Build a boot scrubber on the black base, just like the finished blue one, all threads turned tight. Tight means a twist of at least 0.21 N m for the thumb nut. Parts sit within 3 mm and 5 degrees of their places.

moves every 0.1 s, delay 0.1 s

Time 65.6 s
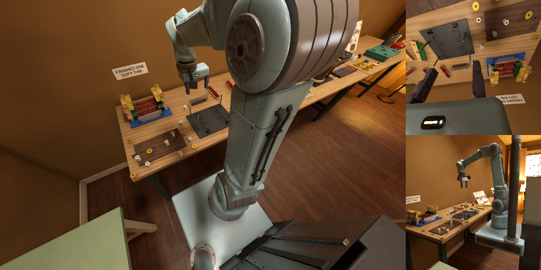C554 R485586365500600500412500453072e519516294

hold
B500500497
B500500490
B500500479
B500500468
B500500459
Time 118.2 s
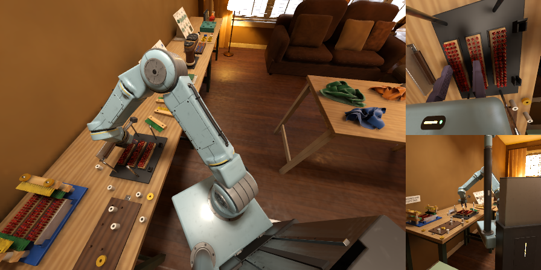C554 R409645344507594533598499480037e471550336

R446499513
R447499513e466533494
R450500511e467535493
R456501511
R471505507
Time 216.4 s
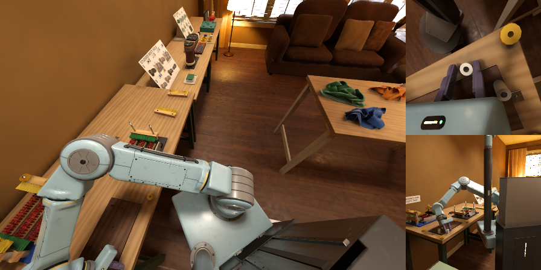C554 R424664219549584477457501410025e432575289

hold
hold
hold
hold
hold
R500492500
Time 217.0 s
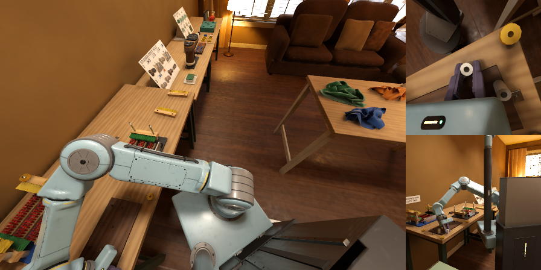C554 R424664219549584478457501410017e432575289

R500484503e505491507
R500477517500498500500
R500473532500496500500
R500474545500495500500
R500476553500494500500
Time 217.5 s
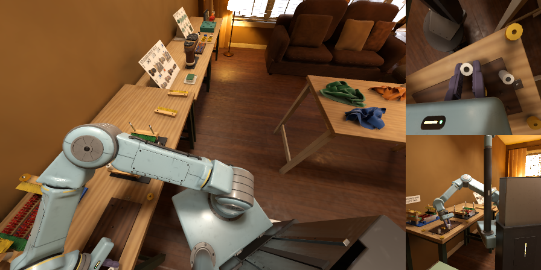C554 R424654226550584479459501409017e436568295

R500477557500494500500e522481536
R501477556500494500500e523483533
R500477556500494499500e524483529
R500477556500494499500e524483525
R500477556500493500500e525483523
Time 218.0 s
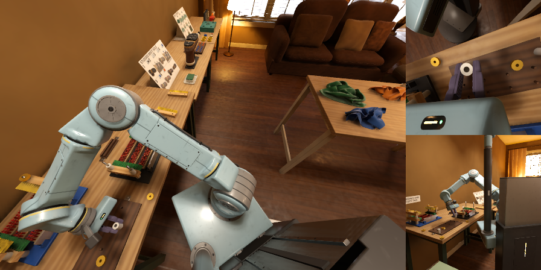C554 R424641256552584484469501405017e448557313

R500477557501493500500e525485520
R500477557501494500500
R500478556500494500500
R500480557500493500500
R499483559500493499500
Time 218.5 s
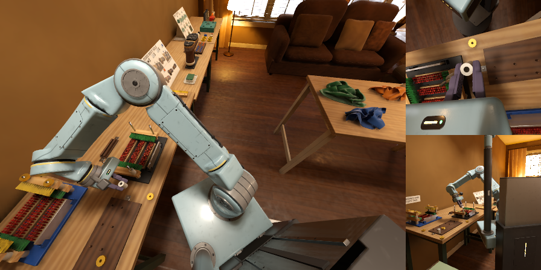C554 R425628287553584490480501402017e463548324

R499491560501493499500e513499515
R500498560501493500500
R500502562500494500500
R499502562500494500500
R499503562501493500500
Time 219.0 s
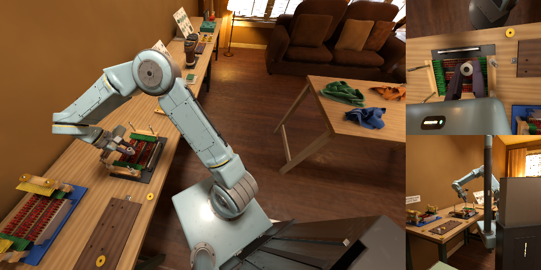C554 R425624320555584497492501400017e470548332

R500503561501493500500e503510515
R500502558500493500500e502511515
R499502553500494500500e500510512
R499502537501496500500e498508508
R500502523501497500500
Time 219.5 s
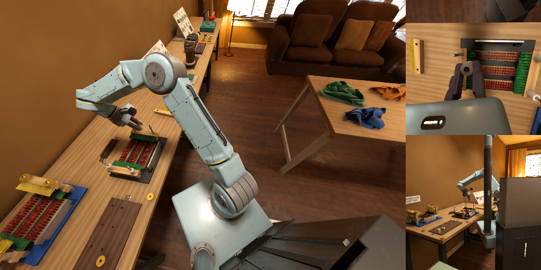C554 R425624352555583503504501400017e472552340

R500501511
hold
hold
hold
R502501500
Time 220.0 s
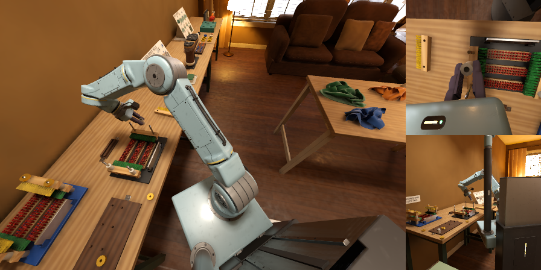C554 R425625359555583505507502400017e472554341

R506501500
R511501501
R514502502
R512505501
R508507500
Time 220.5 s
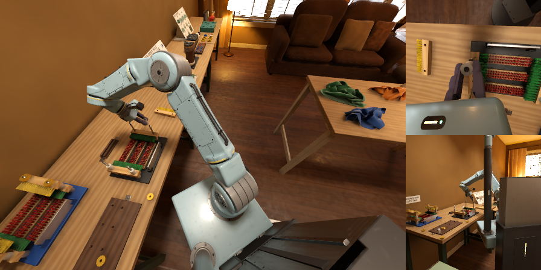C554 R430626359555583505507502400017e475552342

R503508500
R501507500
R500506500
R500505500
hold
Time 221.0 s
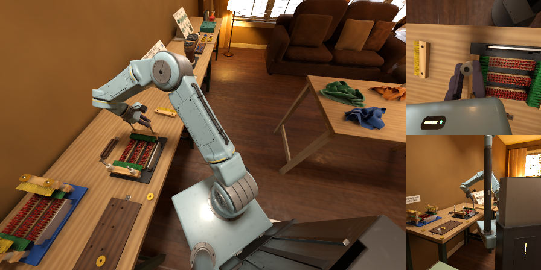C554 R431630359555583505507501400017e476553343

R500501500
hold
hold
R500504500
R500510500
R500518500
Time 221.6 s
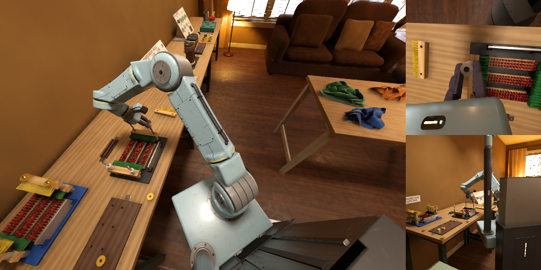C554 R431632359555583505507502400017e476553344

R500524500
R500527500e496517511
R500526500
R500519500
R500512500
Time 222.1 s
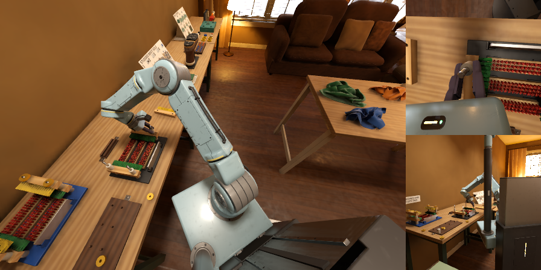C554 R431644359555583505507501400017e473560348

hold
hold
R500500500
hold
R500500500500500500510
hold
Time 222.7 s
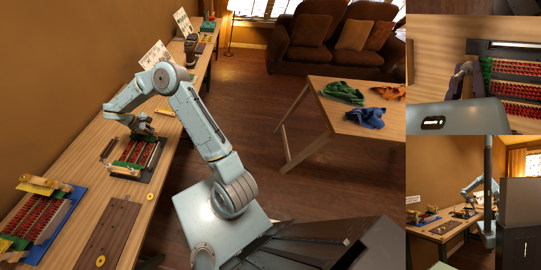C554 R431646359555583505507502400017e473562349

hold
hold
hold
hold
R500494498
R500485497
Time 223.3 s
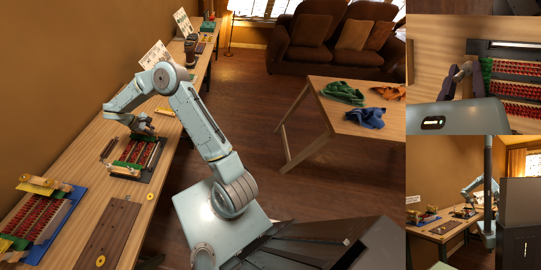C554 R431646359555583505507502400028e473562349

R500469497
R500457496500500500506e508477486
R497454483e507475482
R494461469
R491477455
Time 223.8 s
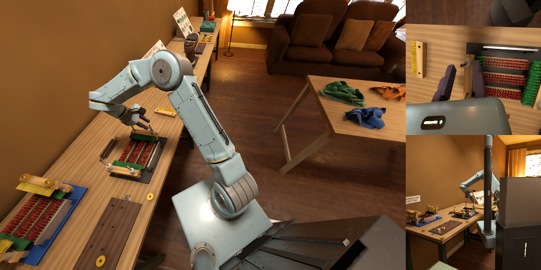C554 R430627353555584505507502400034e476552342

R490491446
R490499442
R490500441e486499485
R489500441e484502486
R489501442e482503484
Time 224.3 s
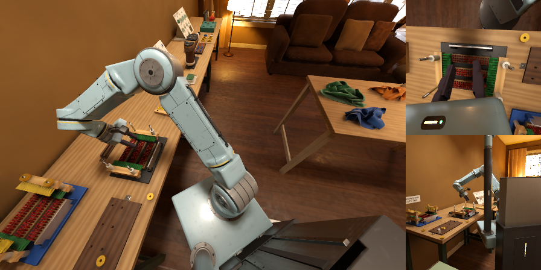C554 R425623323555584505507502400034e471546332

R490500441e481503481
R490501442e479505480
R489505442e477508480
R490510444e475512480
R490514444e473516479
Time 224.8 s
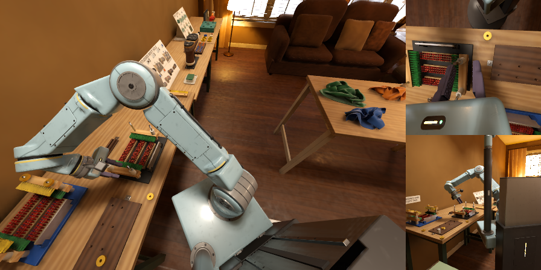C554 R420624294555584506507502400034e460549321

R490517444
R490518444
R490518445
R490518446
R490518446e475524468
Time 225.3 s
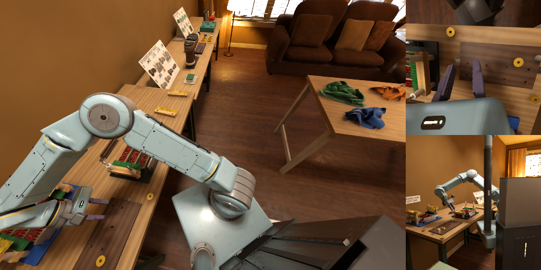C554 R414633263555584506507502400034e445558307

R490518444e476526466
R490518445
R490518445
R490518446
R491517449
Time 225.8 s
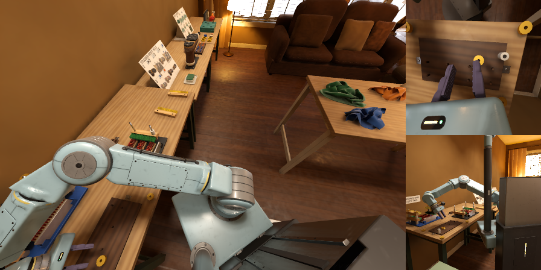C554 R408643232555584506507502400034e433572285

R492515455
R493511467
R496507480e497515483
R498503492
R499501498
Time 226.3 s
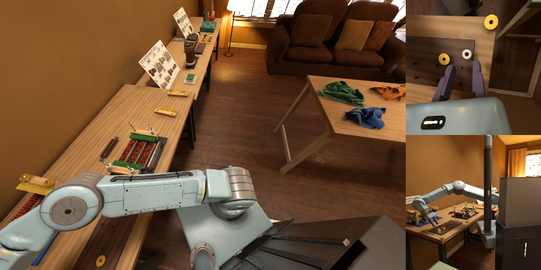C554 R405650210554584505507502400034e429583266

hold
hold
R505503501
R510507501
R513514501
R513521501
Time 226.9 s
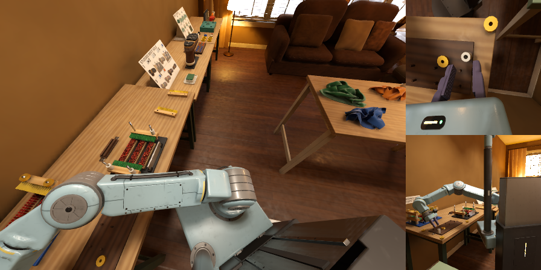C554 R407651210554584505507502400034e429584267

R509522501
R503518501
R500511504
R499505506
R499501505
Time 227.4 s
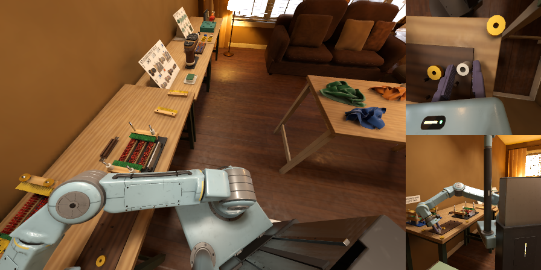C554 R411661211554584505507502400034e427587269

hold
hold
R500500500500500500466
hold
hold
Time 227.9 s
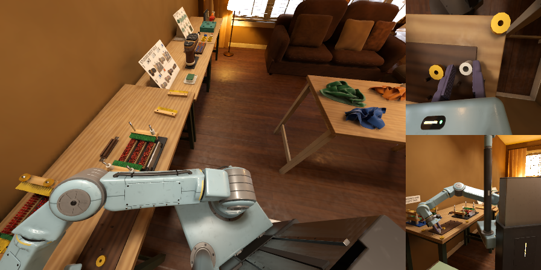C554 R410661213554584505507502400032e427587270

hold
hold
hold
hold
hold
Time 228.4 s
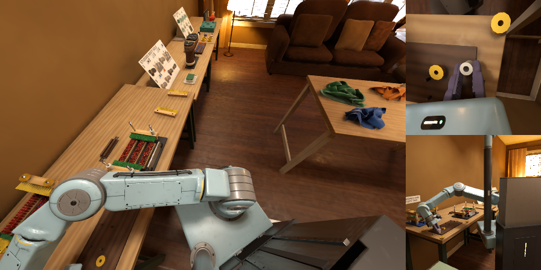C554 R410661213554584505507502400018e427587270

R500492500
R500484503
R499479516
R497478531e504483528
R496480545
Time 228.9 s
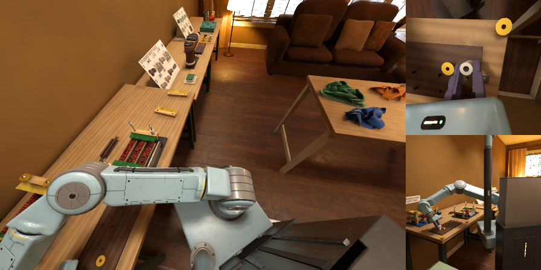C554 R410654217554584505507502400018e429583273

R495484554
R495486557
R495486558
R495486557e513485536
R495486558
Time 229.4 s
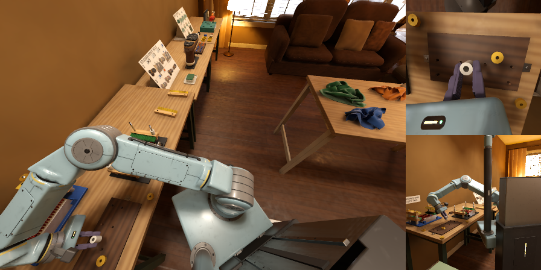C554 R407646247554584505507501400018e434572294

R495486558
R495486557
R495486556e515489526
R495486557e515491525
R495486558e515492522
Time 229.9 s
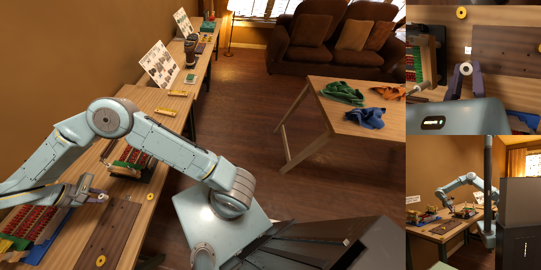C554 R405638279555584505507501400018e442565311

R495488557
R495489559
R495489557
R495490557
R495492558e505504515
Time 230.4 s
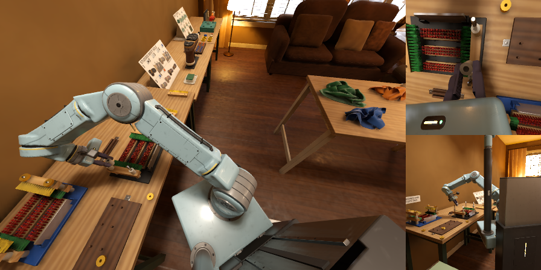C554 R402631311555584505507501400018e449561321

R495493558e502508515
R495494559
R495494559
R495493558500500500500
R495494554
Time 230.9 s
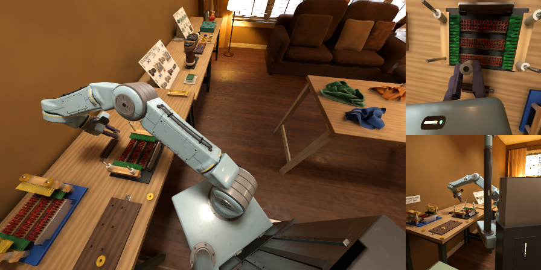C554 R399627344555584504507501400018e450565328

R496495547
R497497535
R497498521
R498499509
hold
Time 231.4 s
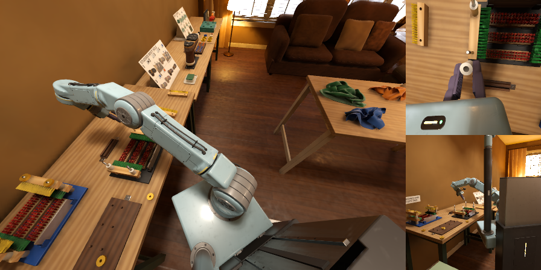C554 R398624363555584505507501400018e445576330

hold
hold
R503500500
R506501500
R511502501
R514503501
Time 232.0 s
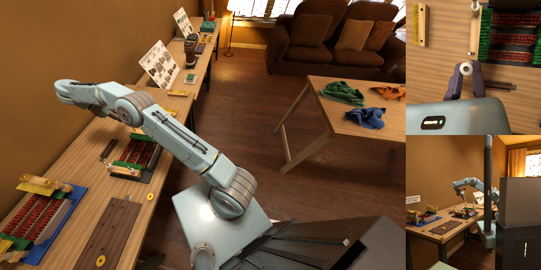C554 R399625364555583505507501400018e446575331

R512504501e514490511
R507506500
R503508500
R501507500
R500507500
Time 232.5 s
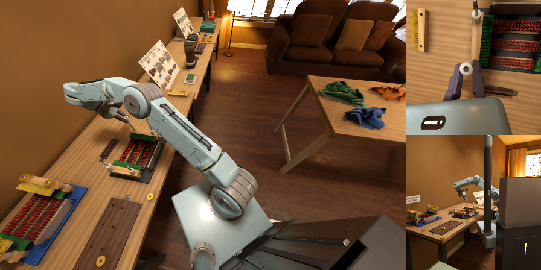C554 R404628364555584505507501400018e452571335

R500506500
hold
hold
hold
R500504500
R500510500
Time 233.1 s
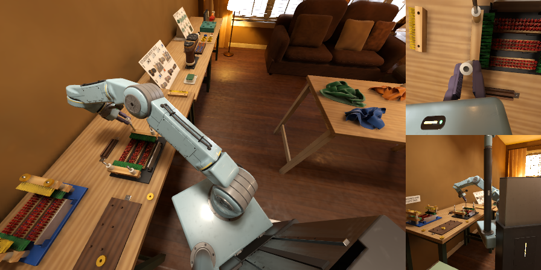C554 R404630364555583505507501400018e452572336

R500518500
R500524500
R500528500
R500527500
R500520500
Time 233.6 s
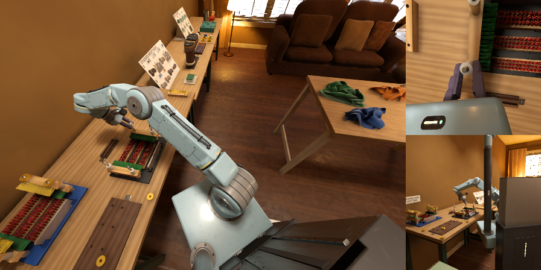C554 R404640364555583505507501400018e451576338

R500511500
R500504500
R500502500
hold
hold
